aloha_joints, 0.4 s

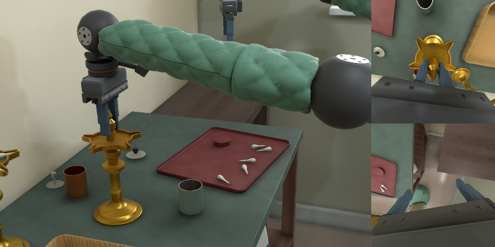R joints 111 74 -96 110 -80 101 -143, 665 -496 1079, 0 0 -100, 0 -100 0, 110. L joints 98 27 -90 64 -85 96 -166, 992 177 1036, -1 0 -100, 40 92 0, 25. Torso joints 576. Camera 839 1219 1457, -1 -93 -37, -100 3 -4
[1.706, 0.465, -1.563, 1.113, -1.491, 1.683, -2.902, 0.23, 1.941, 1.299, -1.673, 1.923, -1.394, 1.770, -2.504, 1.00, 0.576]

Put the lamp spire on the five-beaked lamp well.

[1.713, 0.465, -1.573, 1.111, -1.480, 1.678, -2.298, 0.37, 1.942, 1.300, -1.673, 1.924, -1.394, 1.771, -2.504, 1.00, 0.575]
